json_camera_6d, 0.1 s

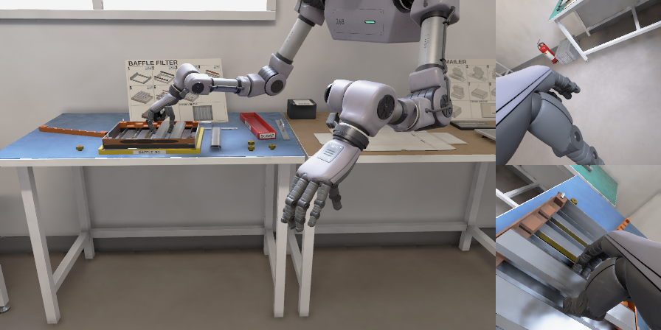R -317 -130 1505, -1 94 35, -100 1 -5, 38, tips 15 20 124, 23 73 126, 5 74 125, -11 40 66, -27 38 60. L 123 87 756, -1 94 34, 84 -18 51, 96, tips 15 12 123, 26 -105 124, 5 -106 125, -16 -106 122, -40 -102 103. Base. Camera 1225, 1 -94 -34
{"right": {"position": [-0.317, -0.130, 1.505], "rotation": [0.047, 0.348, -0.936, -0.999, 0.009, -0.046], "gripper": 0.038, "thumb": [0.015, 0.020, 0.124], "index": [0.023, 0.073, 0.126], "middle": [0.005, 0.074, 0.125], "ring": [-0.011, 0.040, 0.066], "little": [-0.027, 0.038, 0.060]}, "left": {"position": [0.123, 0.087, 0.756], "rotation": [-0.537, -0.292, 0.791, 0.843, -0.179, 0.507], "gripper": 0.096, "thumb": [0.015, 0.012, 0.123], "index": [0.026, -0.105, 0.124], "middle": [0.005, -0.106, 0.125], "ring": [-0.016, -0.106, 0.122], "little": [-0.040, -0.102, 0.103]}, "base": [0.000, 0.000, 0.000]}

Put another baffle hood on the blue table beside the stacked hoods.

{"right": {"position": [-0.317, -0.130, 1.505], "rotation": [0.047, 0.348, -0.936, -0.999, 0.008, -0.047], "gripper": 0.022, "thumb": [0.016, 0.028, 0.123], "index": [0.023, 0.070, 0.125], "middle": [0.005, 0.070, 0.125], "ring": [-0.011, 0.040, 0.064], "little": [-0.027, 0.038, 0.058]}, "left": {"position": [0.123, 0.087, 0.756], "rotation": [-0.537, -0.293, 0.791, 0.843, -0.179, 0.507], "gripper": 0.096, "thumb": [0.015, 0.012, 0.123], "index": [0.026, -0.105, 0.124], "middle": [0.005, -0.106, 0.125], "ring": [-0.016, -0.106, 0.122], "little": [-0.040, -0.102, 0.103]}, "base": [0.000, 0.000, 0.000]}
